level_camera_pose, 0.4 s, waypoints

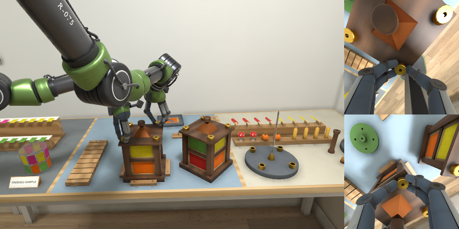R -76 432 872, 4 100 -3, 86 -5 -51, 15, tips 0 -16 144, 12 16 145, -12 17 146. L -189 432 754, -3 100 5, 48 5 -88, 15, tips 0 16 144, 12 -16 146, -12 -16 146. Base. Camera 624, -2 42 91, 100 4 0
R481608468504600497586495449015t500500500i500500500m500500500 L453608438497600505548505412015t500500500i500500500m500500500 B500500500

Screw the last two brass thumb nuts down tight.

R481608468502600495544495410000t500514495i500489496m500487495 L452608438500600505492505400000t500485494i500510496m500511496
